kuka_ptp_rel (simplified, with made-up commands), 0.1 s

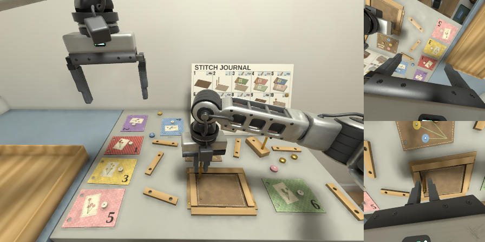R joints 72 35 -76 107 -103 98 74, 415 -120 67, 0 -1 -100, -10 -100 1, 18. L joints 114 20 -89 78 -70 103 -119, 465 74 296, 0 0 -100, 0 100 0, 110. Torso joints 343. Base. Head -10 36. Camera 127 -15 452, 80 -14 -58, -17 -99 0

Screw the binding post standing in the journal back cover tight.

R: PTP_REL {A1 0.40, A2 0.36, A3 -0.75, A4 0.27, A5 0.07, A6 -0.74, A7 -11.73}
